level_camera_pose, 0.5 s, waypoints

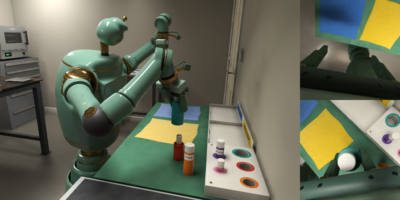R 114 264 815, 35 88 31, 67 0 -74, 47. L 69 142 1253, 0 100 0, -27 0 -96, 110. Base. Camera 1316, 0 28 96, 100 -1 0
R528566454535588531567500426047 L517535563500600500473500404110 B500500500

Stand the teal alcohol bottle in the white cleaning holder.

R575565439546588514531499405039
